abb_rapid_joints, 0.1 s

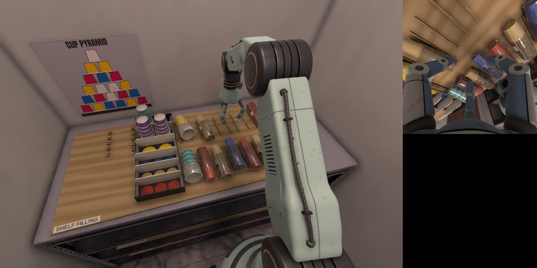R joints 19 44 72 0 66 161, 542 -200 160, -13 1 -99, -99 0 13, 70, tips 0 -43 146, 38 21 146, -38 21 146. Torso joints 307. Base. Camera 40 177 737, 59 -28 -75, -43 -90 0
MoveAbsJ [19.2,43.7,72.1,-0.4,66.5,161.2], vmax, fine, tool0;
g_MoveTo 70.3;
Set_thumb [0.0,-42.9,146.4];
Set_index [37.5,21.4,146.3];
Set_middle [-37.7,21.4,146.3];
Set_torso [307.2];
Set_base [0.0,0.0,0.0];

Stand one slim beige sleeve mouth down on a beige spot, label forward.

MoveAbsJ [24.8,46.6,69.4,-1.5,69.6,161.8], vmax, fine, tool0;
Set_thumb [0.0,-43.1,146.4];
Set_index [37.3,21.2,146.3];
Set_middle [-37.4,21.8,146.3];
Set_base [0.0,0.2,0.0];
